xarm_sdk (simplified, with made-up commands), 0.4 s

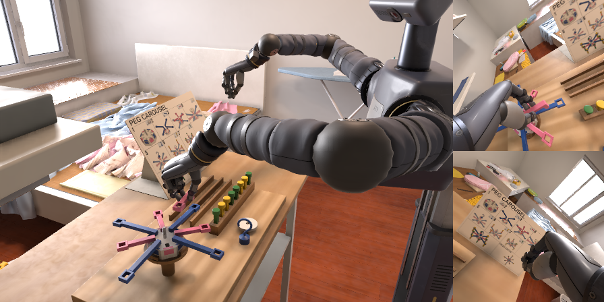R 546 -306 1147, 14 -2 -99, 98 -16 14, 0, tips 14 39 123, 22 48 125, 4 50 125, -12 51 122, -28 53 109. L 561 229 1045, 0 -8 -100, -99 15 -1, 7, tips 15 -35 124, 24 -57 126, 6 -58 125, -10 -43 56, -22 -41 51. Base. Camera 328 914 1486, 17 -89 -41, -98 -19 0
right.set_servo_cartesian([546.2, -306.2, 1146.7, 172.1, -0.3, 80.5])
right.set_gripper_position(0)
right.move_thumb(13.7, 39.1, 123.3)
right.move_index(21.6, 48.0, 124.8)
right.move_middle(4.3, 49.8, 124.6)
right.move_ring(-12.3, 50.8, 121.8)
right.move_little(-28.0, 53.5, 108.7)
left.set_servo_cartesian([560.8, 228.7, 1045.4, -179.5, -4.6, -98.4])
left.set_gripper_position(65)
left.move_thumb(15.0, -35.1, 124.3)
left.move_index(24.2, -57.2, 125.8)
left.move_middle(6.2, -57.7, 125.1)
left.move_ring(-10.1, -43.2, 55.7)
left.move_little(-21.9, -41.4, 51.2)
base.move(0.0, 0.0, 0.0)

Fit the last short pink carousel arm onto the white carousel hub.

right.set_servo_cartesian([546.4, -306.4, 1146.8, 172.1, -0.2, 80.4])
right.move_thumb(14.7, 42.8, 122.3)
right.move_index(21.8, 49.9, 124.8)
right.move_middle(4.3, 50.1, 125.1)
right.move_ring(-12.3, 51.6, 121.8)
right.move_little(-27.9, 53.3, 108.7)
left.set_servo_cartesian([563.2, 320.1, 1040.7, -182.6, -5.2, -68.9])
left.set_gripper_position(0)
left.move_thumb(16.0, -47.3, 120.4)
left.move_index(22.7, -50.2, 123.5)
left.move_middle(5.4, -51.2, 122.5)
left.move_ring(-10.2, -43.5, 55.5)
left.move_little(-21.4, -41.1, 51.6)
base.move(-0.1, 0.0, 0.0)
